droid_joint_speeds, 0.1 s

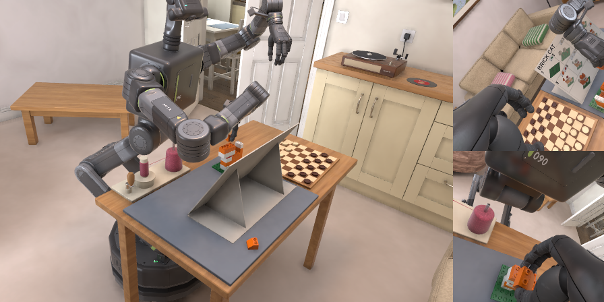R joints 85 31 -74 111 118 -90 -67, 318 -50 194, 0 0 -100, -86 52 0, 27, tips 15 24 124, 23 66 126, 6 66 125, -10 43 56, -22 42 51. L joints 122 70 -68 114 114 -88 9, 379 249 426, 0 0 -100, -71 71 0, 46, tips 15 -16 124, 24 -77 125, 6 -77 125, -10 -40 66, -21 -39 60. Torso joints 206. Base. Camera 719 -1160 785, -30 82 -49, 92 38 8

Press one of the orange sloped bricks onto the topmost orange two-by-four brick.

[-0.19, -0.29, -0.18, -0.05, -0.22, 0.00, -0.22, 0.87, 0.000, 0.000, 0.000, 0.000, 0.000, 0.000, 0.000, 0.000, 0.000, 0.000, 0.000, 0.000, 0.000, 0.000, 0.000, 0.00, -0.01, 0.00, 0.00, 0.00, 0.00, 0.01, 0.52, 0.000, 0.000, 0.000, 0.000, 0.000, 0.000, 0.000, 0.000, 0.000, 0.000, 0.000, 0.000, 0.000, 0.000, 0.000, 0.000, 0.000, 0.000, 0.00]
